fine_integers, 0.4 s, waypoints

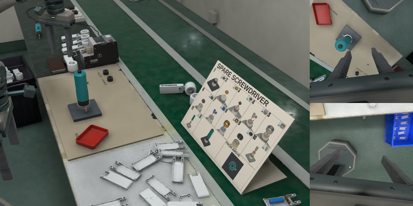R 409 -309 235, 0 0 -100, 0 -100 0, 128. L 536 248 270, -1 0 -100, -87 49 1, 62. Base. Camera 651 -1083 897, 16 81 -56, 98 -19 0
40891,-30871,23498,-31380,-13,30,12800,53639,24771,27032,15775,-27127,-72,6212,0,0,0

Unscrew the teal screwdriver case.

40906,-30940,23518,-31428,11,18,12800,57802,21139,26027,1185,-31422,-43,6212,-58,-18,-6
